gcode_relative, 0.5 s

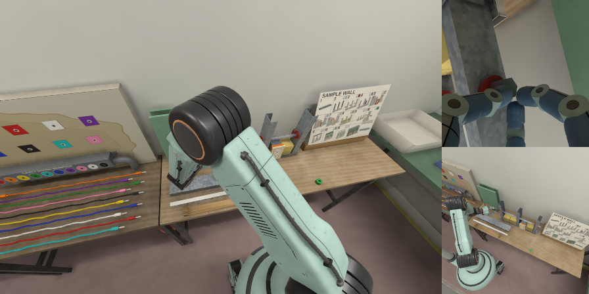R 522 135 164, 72 -55 -42, 67 38 64, 5, tips 0 -12 146, 9 5 145, -8 5 145. Base. Head -12 50. Camera 45 194 759, 63 -13 -77, -21 -98 0

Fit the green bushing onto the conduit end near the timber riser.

G91 G1 X-26.7 Y0.2 Z16.0 A0.0 B0.0 C0.0 S46.2
M100 (thumb) 0.0 -6.5 0.2
M100 (index) 7.0 3.8 0.1
M100 (middle) -7.8 3.7 0.9
